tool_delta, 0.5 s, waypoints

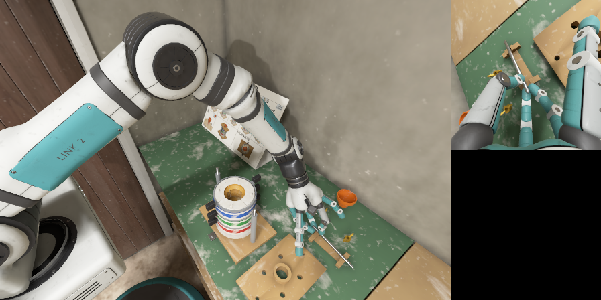R 232 605 326, 34 82 -47, -48 58 66, 11, tips 0 -17 148, 109 -35 133, 6 10 148, -6 10 147, -86 -28 147. Base. Camera 645, -4 66 75, 100 6 0

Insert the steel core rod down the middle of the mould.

R500482487500500500495t500505499i501499500m500500498r501499499l500500500
